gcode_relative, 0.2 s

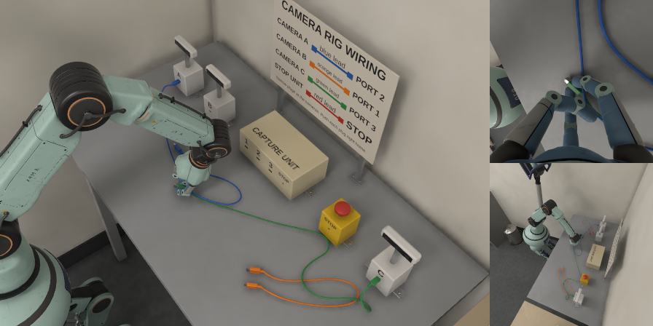R 412 -14 870, -27 36 -89, 53 -72 -45, 18, tips 0 28 102, 10 4 147, -10 4 148. Base. Camera 54 -809 2010, 37 51 -77, 81 -59 0

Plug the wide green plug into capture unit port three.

G91 G1 X0.0 Y0.0 Z0.0 A0.0 B0.0 C0.0 S1.9
M100 (index) -5.7 -0.6 -2.9
M100 (middle) 5.7 0.5 -2.8
